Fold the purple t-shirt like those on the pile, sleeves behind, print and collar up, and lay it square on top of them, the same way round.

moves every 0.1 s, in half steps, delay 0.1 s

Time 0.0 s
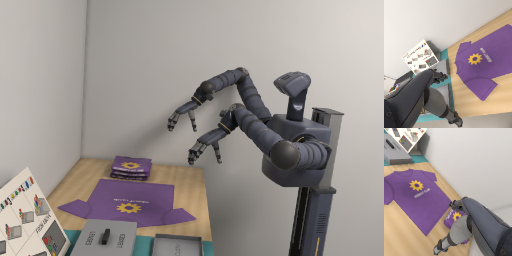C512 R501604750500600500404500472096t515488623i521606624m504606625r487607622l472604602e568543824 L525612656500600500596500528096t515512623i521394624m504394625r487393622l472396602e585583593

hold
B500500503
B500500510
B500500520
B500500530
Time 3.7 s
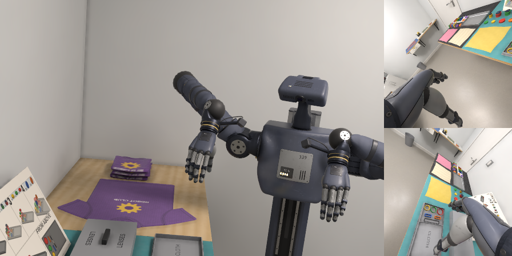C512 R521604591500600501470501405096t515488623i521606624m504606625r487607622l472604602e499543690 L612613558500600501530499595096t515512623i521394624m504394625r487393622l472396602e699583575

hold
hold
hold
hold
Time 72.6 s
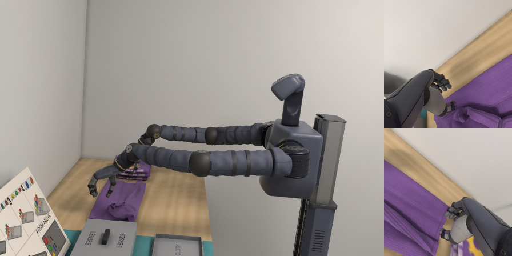C512 R441658748500600500400500499031t515523624i521570625m504570625r488571622l473572609e537616786 L426657665493600500600507502032t515477624i521430626m504430625r487430621l473428609e520603618

R504466502 L508466500
R507468499 L513470499
R507468499 L514470500
R510468499 L516470502500500497500
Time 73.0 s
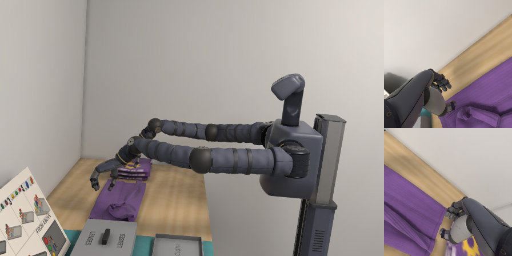C512 R442651748500600500400500499031t515523624i521570625m504570625r488571622l473572609e537613787 L429650665493600500600507502032t515477624i521430626m504430625r487430621l473428609e520599615

R513468502 L520470500500500494500
R514468500 L521470499
R514470500 L523472501499500496500
R514474500 L520478500500500494500
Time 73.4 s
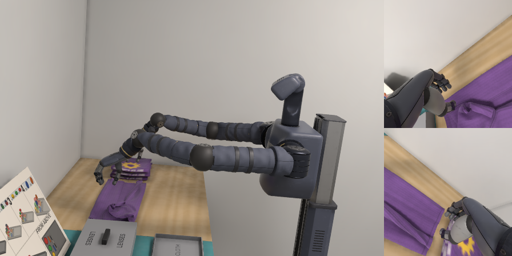C512 R445645748500600500400500499031t515523624i521570625m504570625r488571622l473572609e537611789 L432644665495600500600505502032t515476624i521430626m504430625r487430621l473428609e520597613

R511480500 L517482500500500494500
R508486500 L513486502500500494500
R506490500 L508490500
R503494500
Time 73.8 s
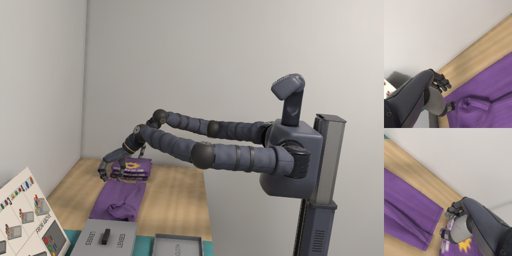C512 R447641748500600500400500499031t515523624i521570625m504570625r488571622l473572609e538609790 L436640665499600500600501502032t515477624i521430626m504430625r487430621l473428609e521594611

hold
R501500499
hold
L501500501
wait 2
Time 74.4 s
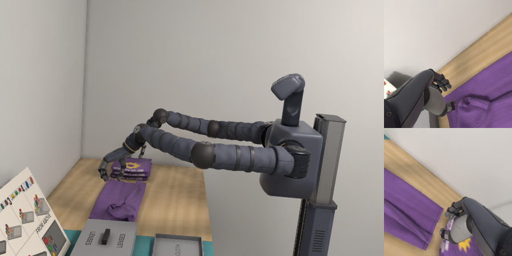C512 R447640748500600500400500499031t515523624i521570625m504570625r488571622l473572609e538609790 L436640665499600500600501502032t515477624i521430626m504430625r487430621l473428609e521594611

L501500501
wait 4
L503498500 B501500499
L507498499 B503500499
L507500499 B504500500
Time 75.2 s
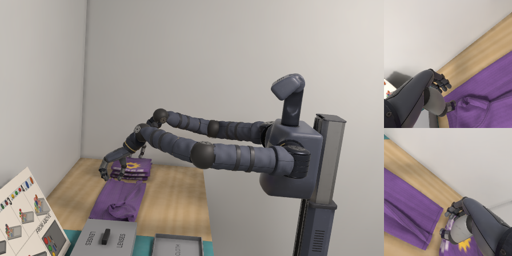C512 R447640748500600500400500499031t515523624i521570625m504570625r488571622l473572609e538609791 L437640666499600500600501501032t515477624i521430626m504430625r487430621l473428609e520594610

L509502497 B505500500
L514500498 B506500500
L517500498 B507500499
R501500501 L517500500 B509500499
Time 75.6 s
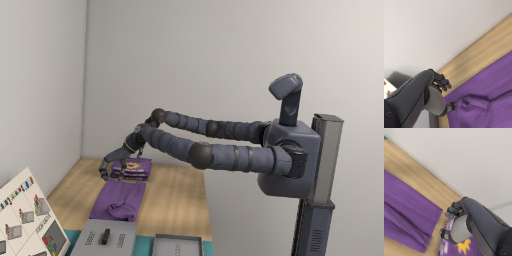C512 R445640748500600500400500499031t515523624i521570625m504570625r488571622l473572609e536609791 L437640665499600500600501502032t515476624i521430626m504430625r487430621l473428609e519594608

L520500500 B510500499
L521500499 B511500499
L524500496 B512500499
R500498500 L527500496 B513500499
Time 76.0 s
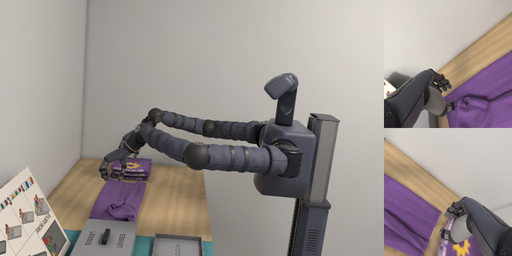C512 R440640749500600500400500500031t515523624i521570625m504570625r488571622l473572609e531609791 L437640666499600500600501501032t515477624i521430626m504430625r487430621l473428609e515594604

L528500498e508490479 B513500499
L528500498 B514500499
L530498496 B515500499
L533500497 B516500499
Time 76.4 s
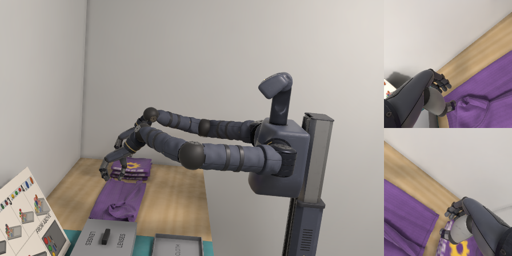C512 R435640750500600500400500500031t515523624i521570625m504570625r488571622l473572609e527609791 L437640666499600500600501501032t515476624i521430626m504430625r487430621l473428609e511593601

L533500497 B516500499
L534500498501498499500 B516500499
L535498497 B517500499
L537498498 B517500499
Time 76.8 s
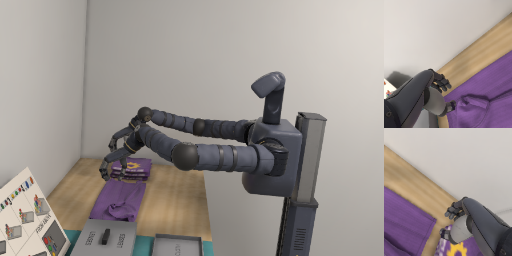C512 R428640750500600500400500500031t515523624i521570625m504570625r488571622l473572609e521609792 L437640666499600500600501502032t515477624i521430626m504430625r487430621l473428609e506593597

L534500498 B517500499
R501500501 L534502498499500499500 B517500499
L535500497 B517500499
L535500497 B517500499
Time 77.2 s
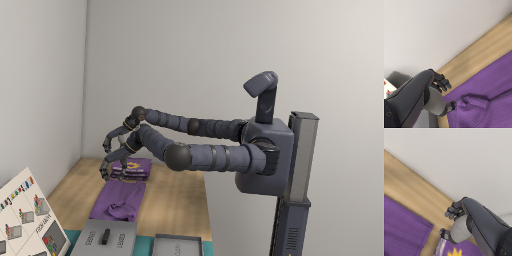C512 R420640751500600500400500500031t515523624i521570625m504570625r488571622l473572609e512609792 L437640666499600500600501501032t515477624i521430626m504430625r487430621l473428609e498593593

L534498498e509490483 B517500498
L533500497 B516500498
L533500497 B516500499
L533500497 B515500499
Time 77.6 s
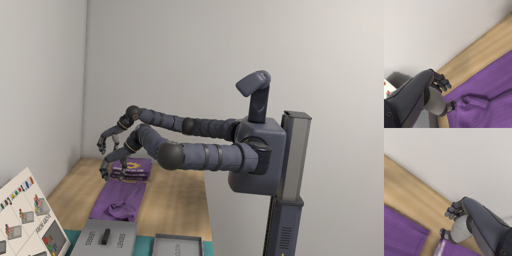C512 R414640752500600500400500501031t515523624i521570625m504570625r488571622l473572609e507609793 L437640666499600500600501501032t515476624i521430626m504430625r487430621l473428609e494592591

L530500496500498500500 B514500499
L527500496 B514500499
L528498498 B513500499
R499500499 L526500498 B512500499
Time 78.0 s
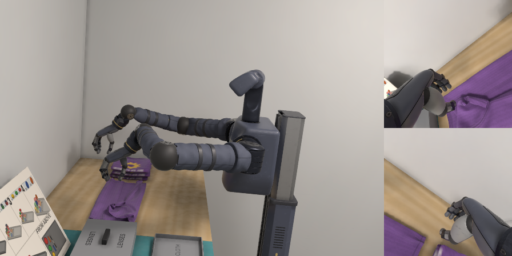C512 R408640753500600500400500501031t515523624i521570625m504570625r488571622l473572609e500609793 L437640666499600500600501502032t515476624i521430626m504430625r487430621l473428609e487592588

L523500498 B511500499
R500498497 L521500496 B510500500
L518500496 B509500500
L516500499 B508500500
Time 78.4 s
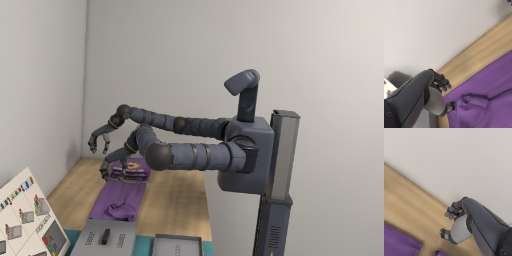C512 R403640753500600500400500501031t515523624i521570625m504570625r488571622l473572609e495609793 L437640665499600500600501501032t515476624i521430626m504430625r487430621l473428609e484592587

L514498500 B507500499
L511498500 B505500499
L510498499 B504500500
L507500499 B503500500
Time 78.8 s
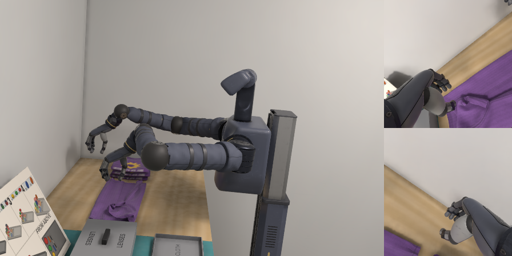C512 R401640753500600500400500502031t515523624i521570625m504570625r488571622l473572609e493609793 L437640665499600500600501501032t515476624i521430626m504430625r487430621l473428609e481592586

hold
hold
hold
R501498501500498500500 L506500500500502500500
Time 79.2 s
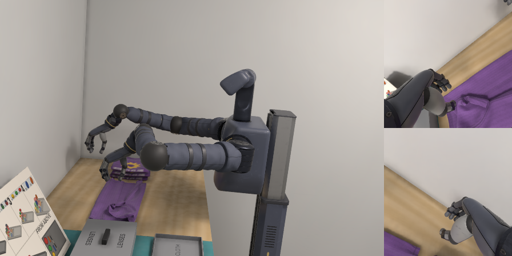C512 R401640753500600500400500502031t515523624i521570625m504570625r488571622l473572609e493609793 L437640665499600500600501501032t515476624i521430626m504430625r487430621l473428609e481592586

R503498503500494500500 L510504499501506499500
R504498504500486500500 L516508496503514497500
R507498507500480500500 L524512496503520494500
R508496512500474500500 L531516495504524493500
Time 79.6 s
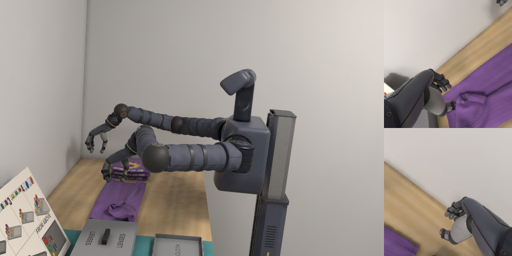C512 R401640754500600501400500494031t515523624i521570625m504570625r488571622l473572609e493609794 L440642665501600501600499494032t515476624i521430626m504430625r487430621l473428609e482593584

R511494514499470501500 L536520494504528490500
R511494514499466501500 L536524494504532490500
R512496516500464500500 L537528495504532490500
R512496516500464500500 L533528497502530490500
